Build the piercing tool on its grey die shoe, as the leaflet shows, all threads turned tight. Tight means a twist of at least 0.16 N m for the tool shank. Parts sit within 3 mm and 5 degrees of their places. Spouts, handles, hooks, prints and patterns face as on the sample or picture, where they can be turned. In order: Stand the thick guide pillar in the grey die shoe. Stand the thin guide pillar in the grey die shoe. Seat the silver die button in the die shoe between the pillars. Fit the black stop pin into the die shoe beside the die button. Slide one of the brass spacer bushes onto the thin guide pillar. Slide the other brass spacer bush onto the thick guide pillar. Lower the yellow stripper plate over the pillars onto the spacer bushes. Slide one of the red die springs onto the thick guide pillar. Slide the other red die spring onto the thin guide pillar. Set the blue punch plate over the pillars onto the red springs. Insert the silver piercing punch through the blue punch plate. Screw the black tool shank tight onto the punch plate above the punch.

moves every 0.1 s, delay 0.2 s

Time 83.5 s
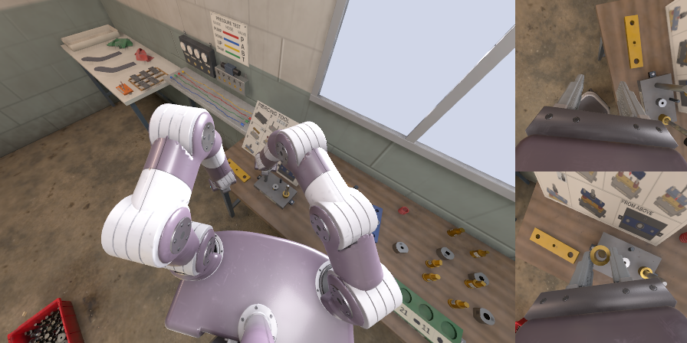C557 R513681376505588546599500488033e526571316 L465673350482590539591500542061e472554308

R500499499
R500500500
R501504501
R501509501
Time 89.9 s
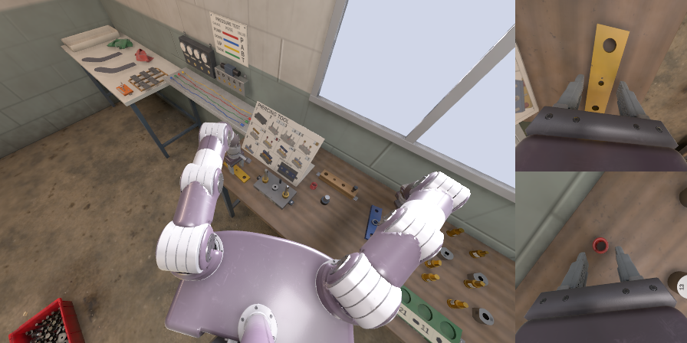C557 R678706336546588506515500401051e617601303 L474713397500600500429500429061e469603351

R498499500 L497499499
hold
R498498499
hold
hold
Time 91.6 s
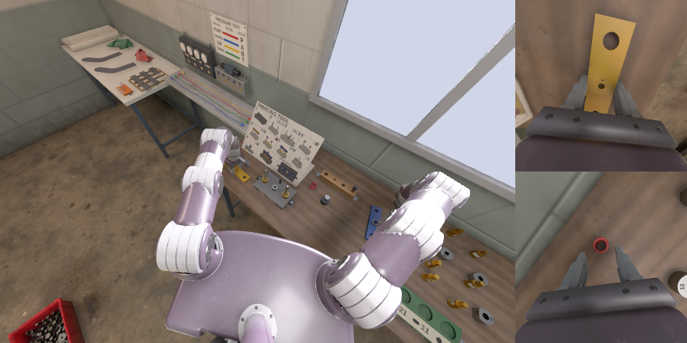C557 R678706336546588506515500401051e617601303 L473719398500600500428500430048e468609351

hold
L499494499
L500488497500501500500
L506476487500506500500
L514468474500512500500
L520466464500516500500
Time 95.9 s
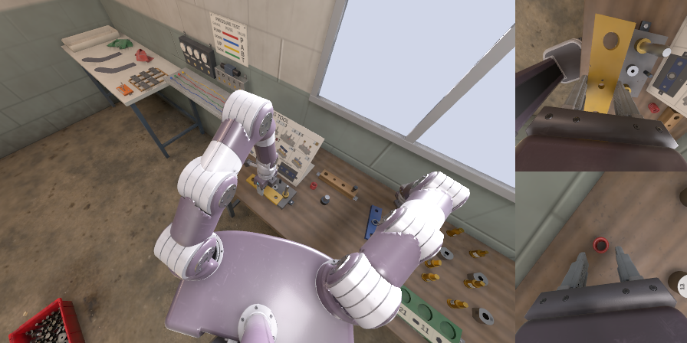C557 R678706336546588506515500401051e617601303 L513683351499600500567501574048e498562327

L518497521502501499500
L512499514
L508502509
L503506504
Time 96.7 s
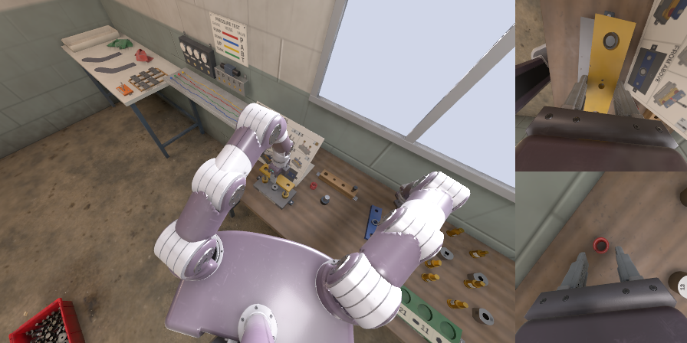C557 R678706336546588506515500401051e617601303 L527687366500600501567499574048e503573332

L498529499
L498528499
L499523499
L499515499
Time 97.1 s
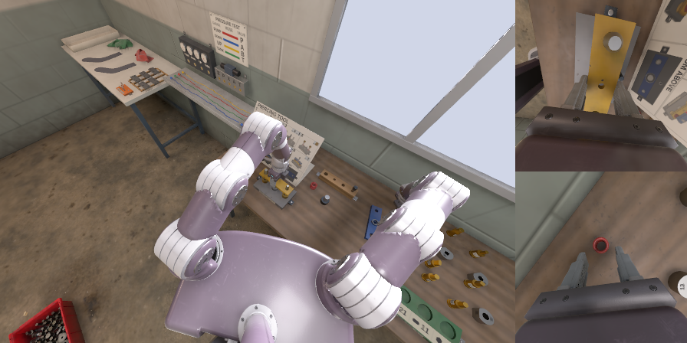C557 R678706336546588506515500401051e617601303 L527698366500600501567499574048e505582334

L499507499500500500500
L499501499
hold
hold
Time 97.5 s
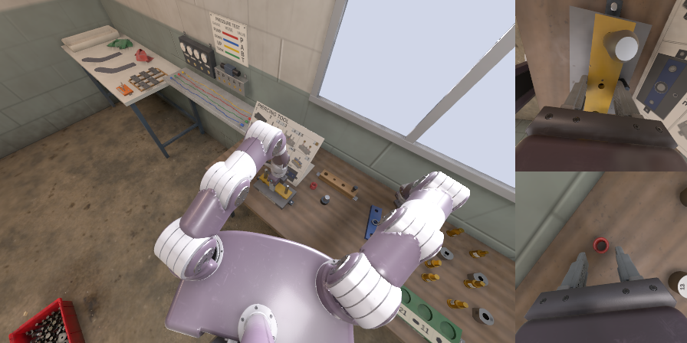C557 R678706336546588506515500401051e617601303 L527707366500600501567499574048e506589336

L499497499
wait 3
R503504499 L499500500500500500510
R508510500501500500500 L499500500500500500507
R512517501
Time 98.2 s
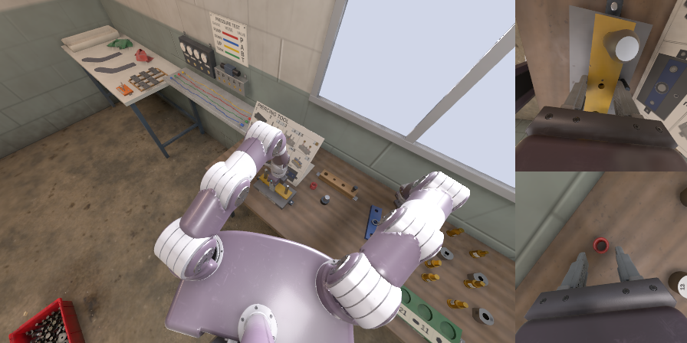C557 R678706336546588506515500401051e617601303 L527707366500600501567500574048e506589336

R512520501
R507515500
R502508500
R499503499
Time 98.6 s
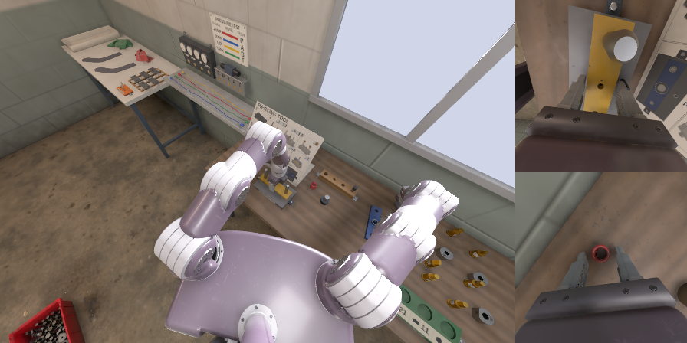C557 R683713337546589507514500401051e618612302 L527707366500600501567500574055e506590336

hold
hold
R499498499500500500468
hold
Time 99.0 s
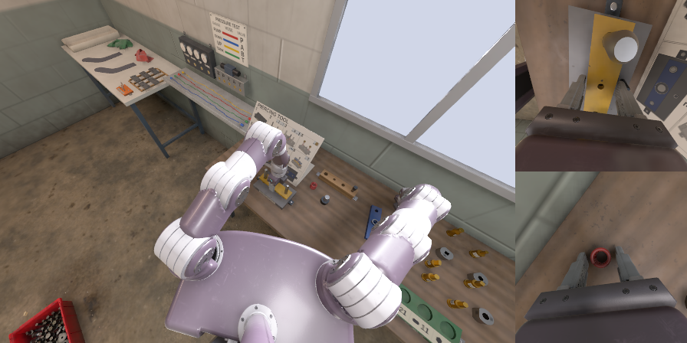C557 R684716337546588507515500401051e618616301 L527707366500600501567500574055e506590336

hold
hold
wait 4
R497498499
hold
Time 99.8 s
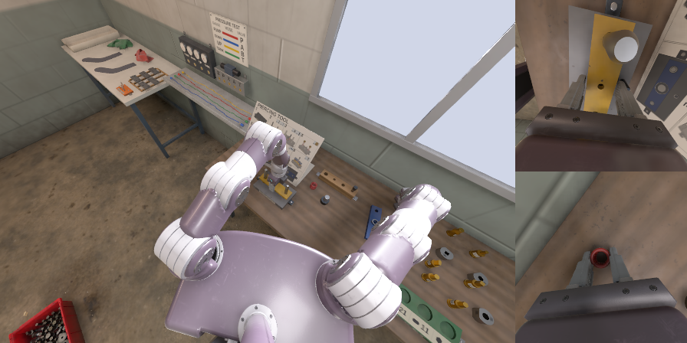C557 R684716337546588507515500401032e618616301 L527707366500600501567500574055e506590336

hold
hold
R498493499 L499490499
R497486499 L496481498500501501500
R489474501500499500500 L483476494501505504500
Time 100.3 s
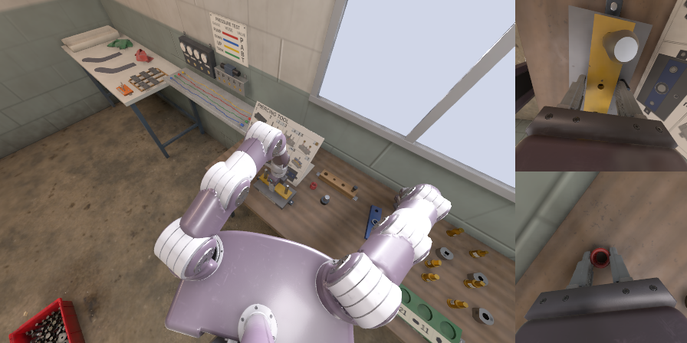C557 R683716337546588507515500401032e618616302 L527707366500600501567500574055e506590336

R478464504500497500500 L469473491501510508497
R465465507500495500500 L458474488502512509500
R454472509500494500500 L453477487502511508500
R448480510500493500500 L452480486502510507500
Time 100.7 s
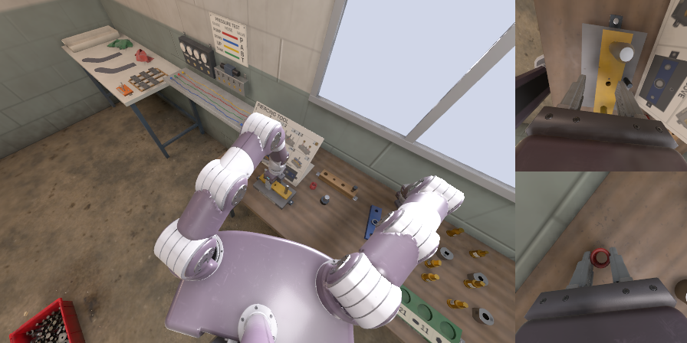C557 R679707338546588508517500401032e616603303 L520698364494600502573503569054e503580334

R446486511500492500500 L451480486503510506500
R446489512500491500500 L451480486505509504500
R446491512500490501500 L453480486506508503500
R445492512500489501500 L453481486508507503500
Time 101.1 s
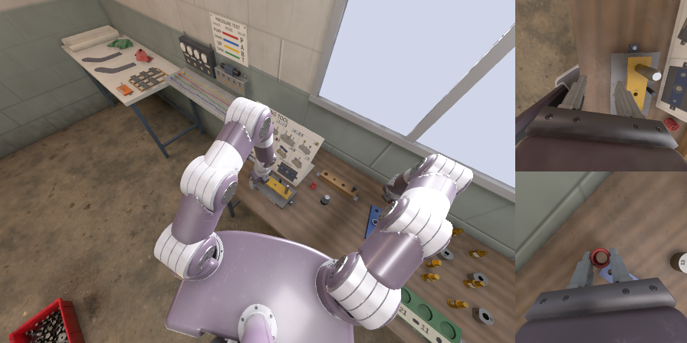C557 R658697343546588513527500404032e607587308 L500688359485599508582508556052e496567331

R445492512500489500500 L453481487510507503500
R446491512500489500500 L454481487511506502500
R446491513500488501500 L456482488512505502500
R446492513500487501500e470487508 L467487491511503502500
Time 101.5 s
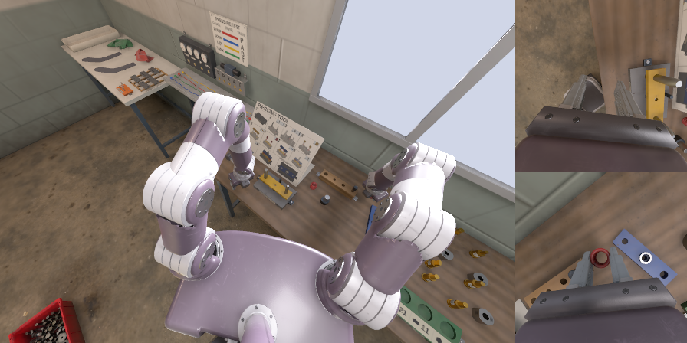C557 R635694349543588520542500409032e593581310 L480680354483596522588505547052e482558320

R445492514500487500500e469489507 L478492494508502502500e489502480
R447492514500487500500 L489496497
R447493515500487501500
R446493514500486501500
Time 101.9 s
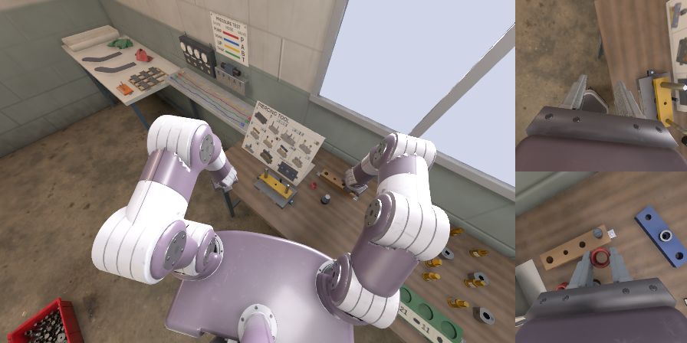C557 R612689355539588528558500419032e580575313 L466673351483591538591499542052e471556304

R446491513500485500500 L499499499
R445491512500486500500
R445491513500486501500
R446492514500486501500
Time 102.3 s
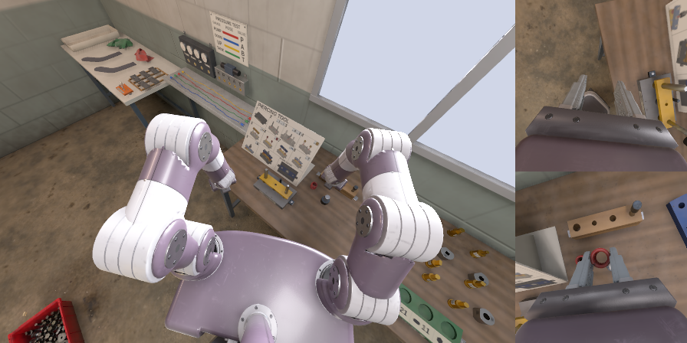C557 R591687359533588534572500430032e566572313 L465673350483591538591500542052e470556304

R447492513500486501500
R446492513500486500500
R445491513500486500500
R445491513501486501500
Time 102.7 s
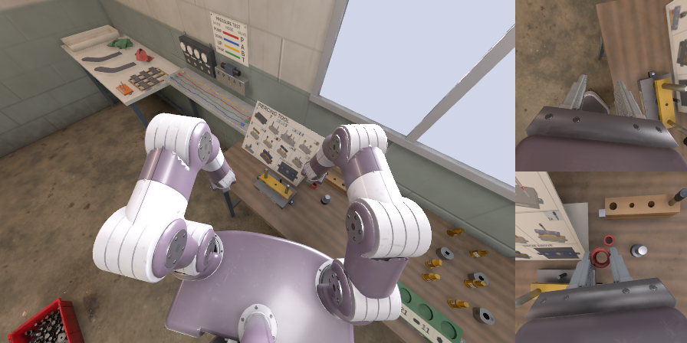C557 R565683366524588540586500449032e553569314 L465673350482591538591500542052e470556304

R445491513501487501500 Le499502494
R446492513500487501500
R447492512500488501500
R446493513500488500500
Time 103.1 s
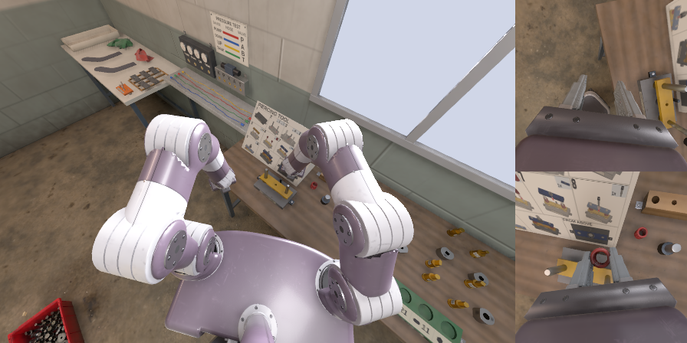C557 R544680371517588544594500465032e540567314 L465673350482591538591500542052e470556303

R450496512500489500500
R462502508500492501500
R478505505501496501500
R490503502
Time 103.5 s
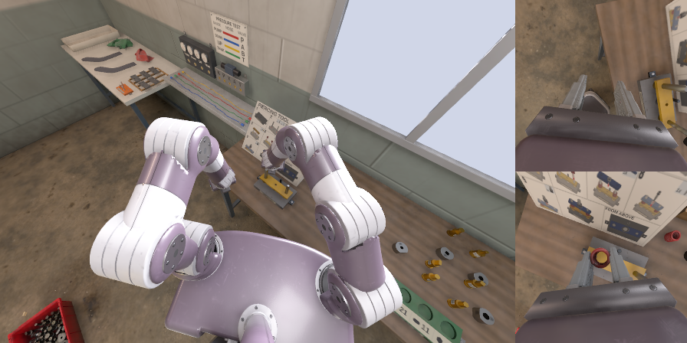C557 R518678377508588546599499484032e529568316 L465673350482591538591500542052e470556302

hold
R501499499
hold
hold
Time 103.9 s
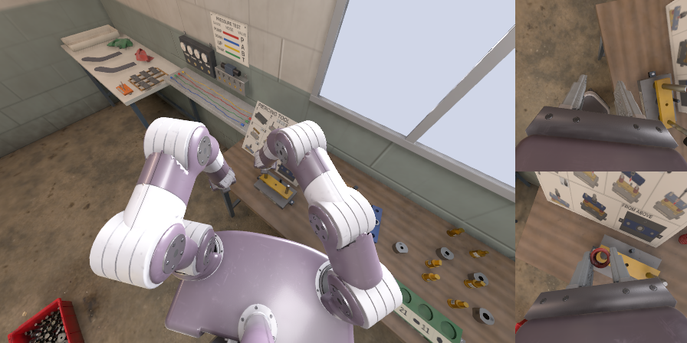C557 R512680378506588547599500487032e526571316 L465673350483591538591500542052e470556302

hold
R501499499 L501499498
R503499499 L502499498
hold
hold
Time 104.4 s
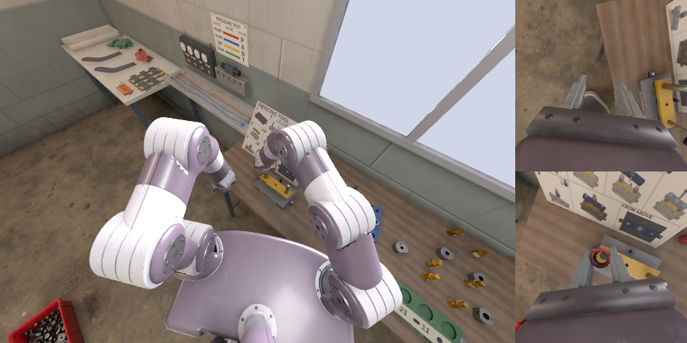C557 R512680378506588547599500488032e526571316 L465673350483591538591500542052e470556302

hold
R501505498
R501511497
R501513497
R501515498
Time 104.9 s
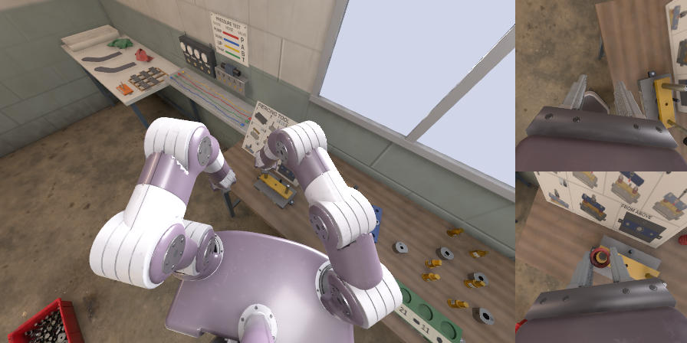C557 R513681378506588547599500488032e526572316 L466673350483591538591500542052e470556302

R501522498
R500529497
R500529497
R500525497
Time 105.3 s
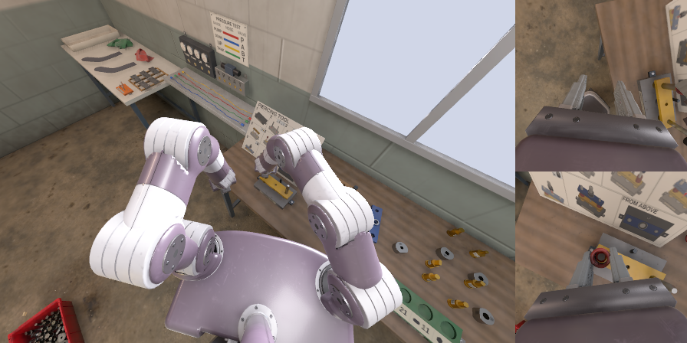C557 R513689378506588547599500487032e525578318 L466673350483591538591500542052e470556302

R500518497
R500510498
R500504498
R500501498
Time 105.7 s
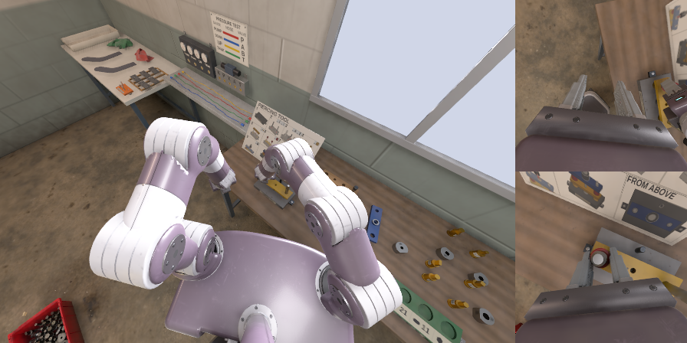C557 R513700377506588547599500487032e524588319 L466673350483591538591500542052e470556302

hold
hold
R500500498499500500512
R500499498
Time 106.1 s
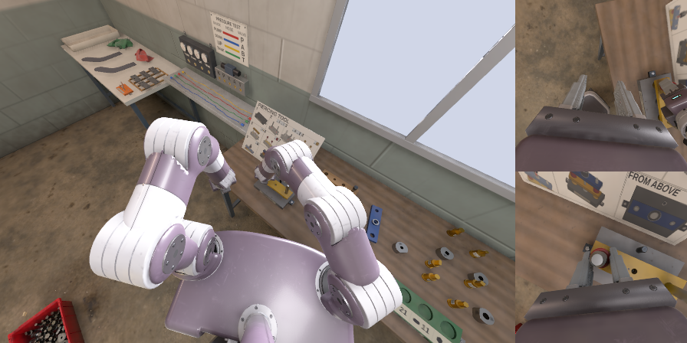C557 R513701377506588547599500487032e524590320 L465673350483591538591500542052e470556302

hold
R501498499
R501494499
R501489498
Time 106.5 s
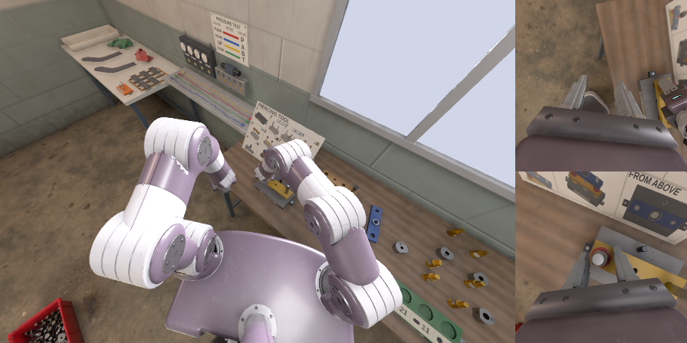C557 R513701377506588546599500487044e524589320 L466673350483591538591500542052e470556302

R501480498
R501472499
R501466499
R504465497499501500503
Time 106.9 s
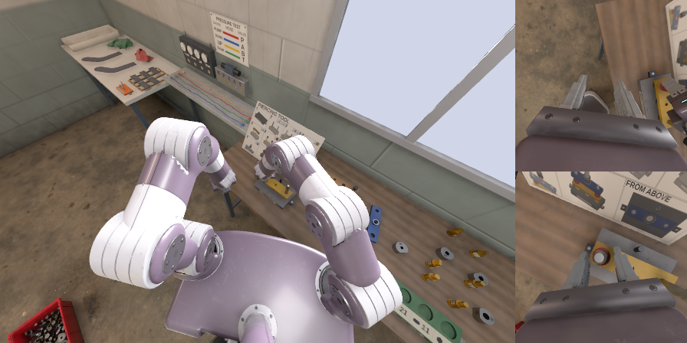C557 R513695377506588546599500488044e525585319 L466673350483591538591500542052e470556302

R517469491496506499500
R533477484492512499500 L502499499
R544489479491515499500 L509499500501503500500
R549501477491517500503 L519501502501506501500
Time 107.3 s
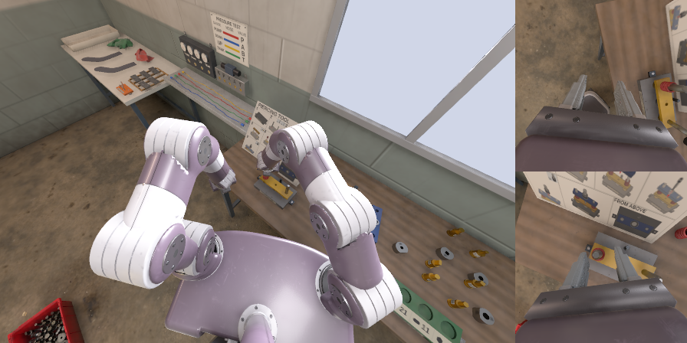C557 R518681375509590543598499482047e527572317 L466673350483591538591500542052e471556302

R550507476492518500500 L533503504500511501500e516503508
R549509477492518500500e512499504 L545504506500515500500e521504510
R548509477493518500500e524501507 L551504507500516499500
R546509477494518501503e526502506 L553505507500517499500
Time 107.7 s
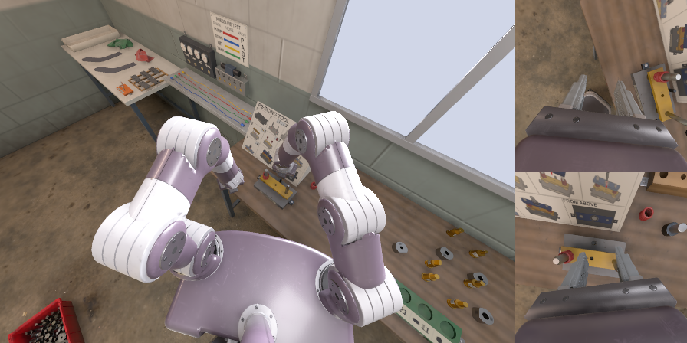C557 R538682366518594528591495458050e536566318 L476675352486590540595501531052e474558304

R544508478494519501500e527502506 L554505506500516499500
R544508478495519501500e528503507 L554505507500515499500e514504503
R543508479496518502500e516502503 L553504507500514499500e527509508
R541507480496518502503e530505503 L553505506500513499500e518503507
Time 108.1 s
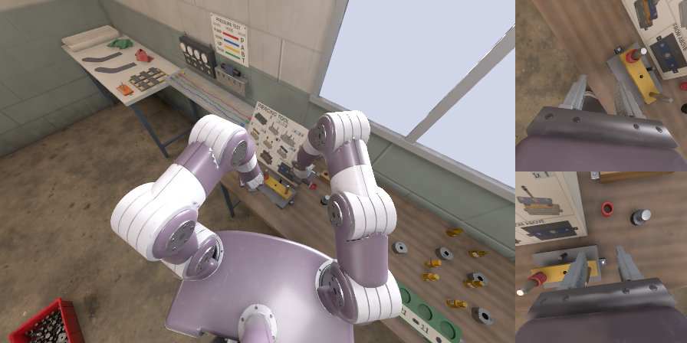C557 R558686357522597513575492435053e547567321 L499678355496591542600501507052e485561308

R541507480496519502500 L553505507500512499500
R540507480497519502500e517503500 L553505507501511499500e534508513
R538507481498518502500e515504498 L552505507501510500500e536508514
R539507481498518503504 L553505507500510499500
